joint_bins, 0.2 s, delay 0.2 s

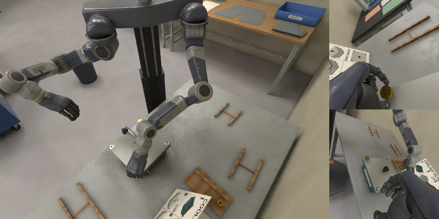R joints 107 70 -69 95 110 -109 -80, 267 -436 322, 0 -1 -100, 26 97 -1, 40, tips 15 19 124, 21 74 126, 4 74 125, -13 75 122, -28 76 109. L joints -14 57 -71 53 36 -50 29, 529 -190 126, 0 0 -100, -76 65 0, 16, tips 7 -25 124, 23 -69 126, 6 -44 70, -10 -41 62, -22 -41 55. Torso joints 753. Base. Camera 855 -88 916, -64 10 -76, 22 97 -5

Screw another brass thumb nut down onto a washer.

128 128 128 128 128 128 128 106 128 128 128 128 128 128 128 128 128 128 128 128 128 128 128 128 128 128 128 128 128 128 0 127 118 126 129 137 126 128 128 128 128 128 128 128 128 128 128 128 128 128
